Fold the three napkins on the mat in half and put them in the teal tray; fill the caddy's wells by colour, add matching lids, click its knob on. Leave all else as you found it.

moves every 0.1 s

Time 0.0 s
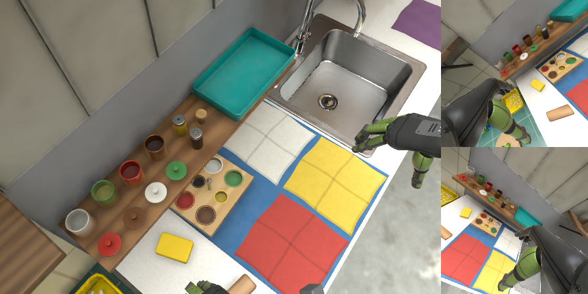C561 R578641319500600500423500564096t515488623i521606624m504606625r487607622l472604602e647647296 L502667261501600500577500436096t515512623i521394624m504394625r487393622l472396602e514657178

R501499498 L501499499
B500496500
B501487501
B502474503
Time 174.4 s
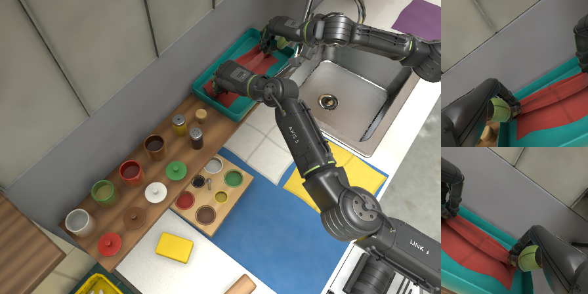C561 R535684435461591516428459556000t515538625i518550625m504549626r487547622l472549610e646670408 L506685402475591534572540444000t516458624i520447626m505449625r487454621l473451610e566659300

R504504498499500498500 L502503496499500499500
L501502497
hold
hold
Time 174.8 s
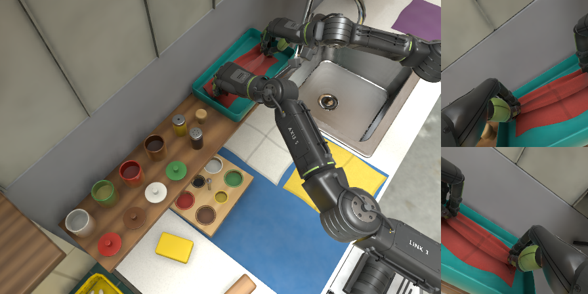C561 R535686435462591515427461556000t515538625i518550625m504549626r487547622l472549610e646670408 L506686401476591533573539444000t516458624i520447626m505449625r487454621l473451610e565660300

hold
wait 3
R502498500501500500500 L500498498
R501495501501500501500 L500495498500499501500
R500491502502500502500 L499491499502499503500
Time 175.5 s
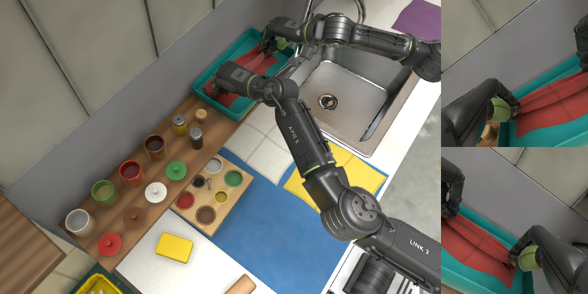C561 R535685435462591515427460556000t515538625i518550625m504549626r487547622l472549610e646670408 L506685401476591533573540444000t516458624i520447626m505449625r487454621l473451610e566659300

R499488503502500503500 L499489499503500503500
R498486503503500504500 L498487499503500504500
R497485504504500505500 L497485500503500505500
R497485504504500505500 L496485501504500505500
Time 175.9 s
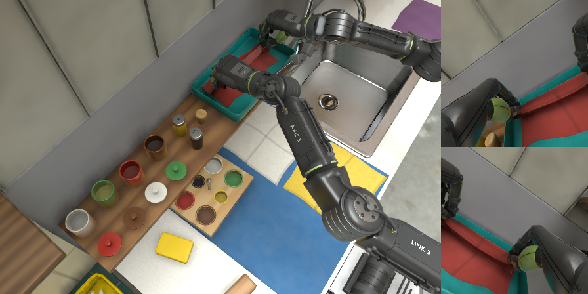C561 R532678437455587520430452553000t515538625i518550625m504549626r487547622l472549610e645669407 L504679403470587538570548446000t516458625i520447626m505449625r487454621l473451610e566658300

R496486505503500505500 L496486501504500505500
R496489505503500505500 L497489500503500505500
R496491504504500505500 L497491500503500504500
R496493505504500505500 L496494501504500504500
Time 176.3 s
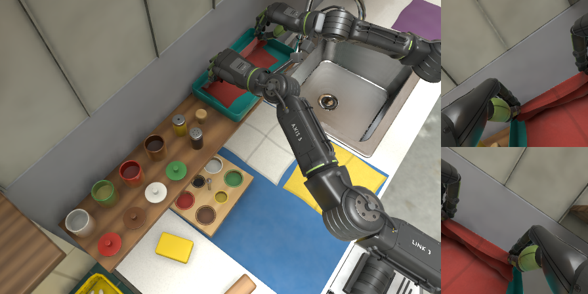C561 R529673439449583524434445551000t515538625i518550625m504549626r487547622l472549610e644668406 L502674404464583543566555449000t516458625i520447626m505449625r487454621l473451610e566657300

R496496505503500504500 L496495502504500505500
R495497506503500504500 L495497502503500505500
R494497506504500505500 L495497502503499505500
R493497506504500505500 L495497502504499505500
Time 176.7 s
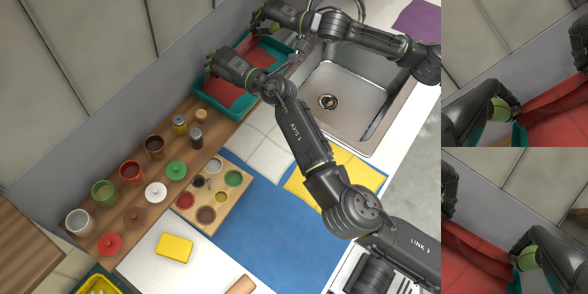C561 R526672442444578528438438547000t515538625i518550625m504549626r487547622l472549610e642668404 L500672406458578547562562452000t516458625i519447626m505449625r487454621l473451610e566659301

R494497507504500505500 L495497502504500504500
R494498505503500504500 L495498502503500504500
R495499505503501503500 L496498501503500504500
R497498504503501503500 L497499500502500503500
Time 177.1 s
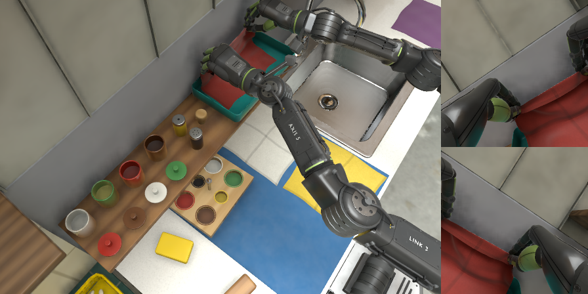C561 R522671444440574531441433545000t515538625i518550625m504549626r487547622l472549610e638668400 L497671408455574550559567455000t516458625i519447626m505449625r487454621l473451610e567660303

R499499502502500503500 L498499500502500502500
R501501501 L499501500501499502500
R502503501501500501500 L500503499
R503505501 L500505499501500501500
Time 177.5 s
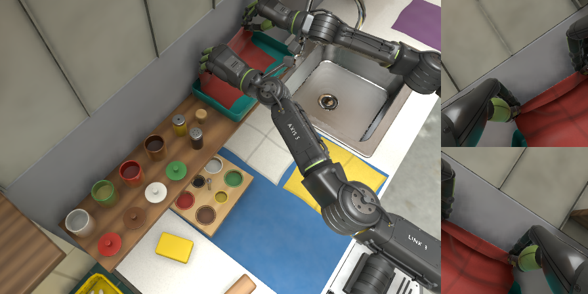C561 R520671446438571532443431544000t515538625i518550625m504549626r487547622l472549610e637669397 L496672409453572551557569456000t516458625i519447626m505449625r487454621l473451610e567662304

R502507500501500501500 L500506498
R502507499 L500507498
R503507499 L500507498500500501500
R504506499 L501505498
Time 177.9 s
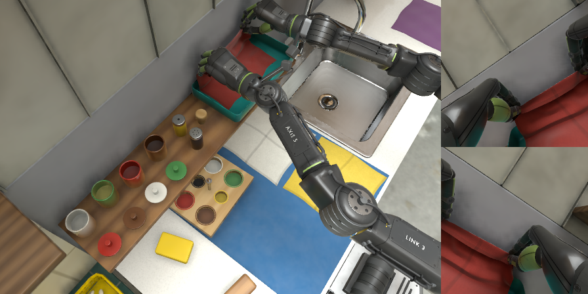C561 R520674446437571533443430543000t515538625i518550625m504549626r487547622l472549610e636671397 L495675409452571552556570456000t516458625i519447626m505449625r487454621l473451610e567664304

R504505499 L502503497
hold
hold
hold
R506500498 L502500497500499499500
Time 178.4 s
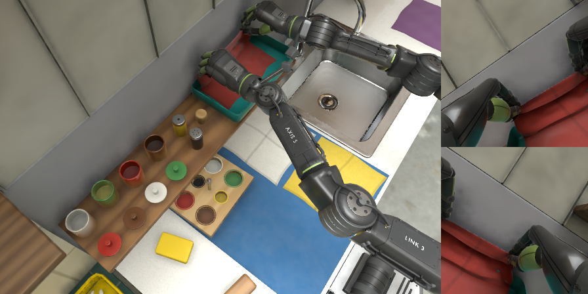C561 R520675446437571533443430543000t515538625i518550625m504549626r487547622l472549610e636671398 L495675409452571552556570456000t516458625i519447626m505449625r487454621l473451610e566664304

R508500497499500498500 L504500496499499498500
R510500496498501497500 L506500495497500497500
R512500493497501496500 L508500493496500496500e501493499
R513501492496500494500 L509499492496500495500e501491499
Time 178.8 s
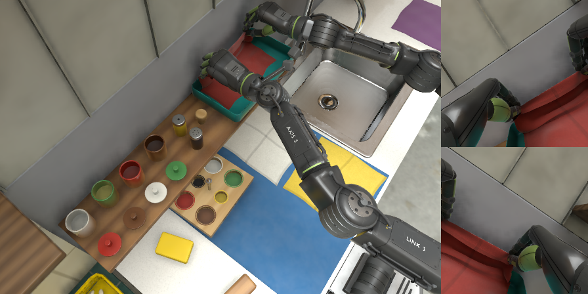C561 R522675445440573532442432545000t515538625i518550625m504549626r487547622l472549610e639671402 L497676408455574550559567455000t516458625i519447626m505449625r487454621l473451610e566662303

R514500492495500494500 L509500492495500494500
R513500492495500494500 L508500492495500494500
R512501493495500494500 L508501492495500494500
R511502494496500494500 L508502492495500494500
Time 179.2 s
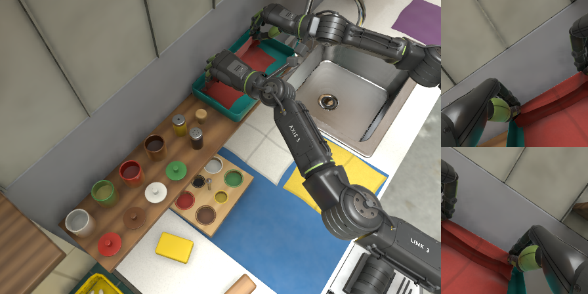C561 R527676441447581525436442550000t515538625i518550625m504549626r487547622l472549610e642670404 L501677405462581544565557450000t516458625i520447626m505449625r487454621l473451610e566659301

R511503494496500494500e501494501 L508503493496500495500
R511504494496500494500 L507504493496500495500
R510505494496500494500 L507505493495500495500
R509506495496500494500 L507506494495499495500
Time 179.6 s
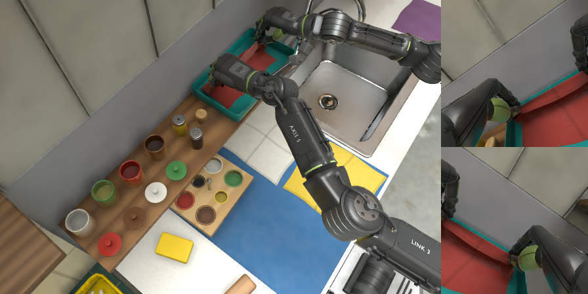C561 R530678438454586520431451553000t515538625i518550625m504549626r487547622l472549610e644668406 L503679403469587539569549447000t516458624i520447626m505449625r487454621l473451610e566658300

R509507495496500494500 L507506494495499495500
R509507495496500494500 L506507494495500495500
R508507496497500494500 L506507494496500495500
R507507496497500494500 L506507495496500495500t502477490
